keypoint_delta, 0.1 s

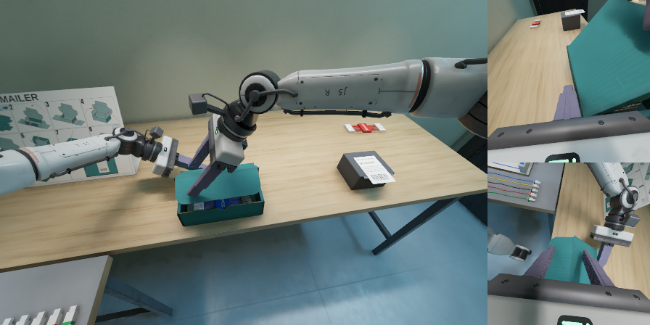R -119 355 295, -58 82 -3, -15 -7 99, 70. L -124 488 437, 81 57 10, 12 0 -99, 0. Base. Head 1 46. Camera 1315, 0 72 70, 100 0 0

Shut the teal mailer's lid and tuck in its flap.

R500499500501500500500501500 L500500500500501496499501505 E501500
